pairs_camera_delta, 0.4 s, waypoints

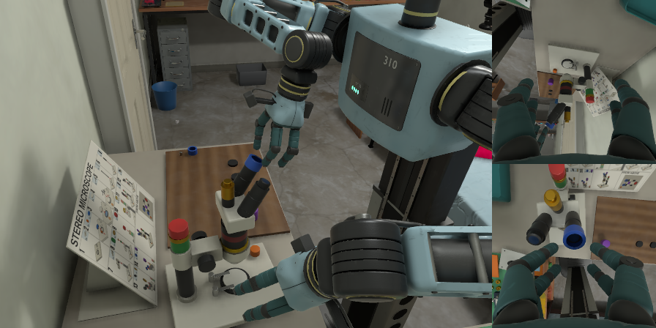R 50 -24 771, -27 81 51, -27 -58 77, 44, tips 19 -30 131, 19 31 131, -19 28 131, -19 -28 131. L 58 178 546, -26 39 88, -89 26 -38, 112, tips 19 66 131, 19 -66 131, -19 -66 131, -19 66 131. Base. Camera 811, 1 -81 -59

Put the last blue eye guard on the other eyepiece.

R: position x=+3 y=-4 z=-2 rotation rx=+0.1 ry=+0.0 rz=+0.0 grip=-1 thumb thumb_x=+0 thumb_y=+0 thumb_z=+0 index index_x=+0 index_y=-1 index_z=+0 middle middle_x=+0 middle_y=+1 middle_z=+0 ring ring_x=+0 ring_y=-1 ring_z=+0 | L: position x=+0 y=+0 z=+0 | base forward=+0 left=+0 turn_left=+0.0
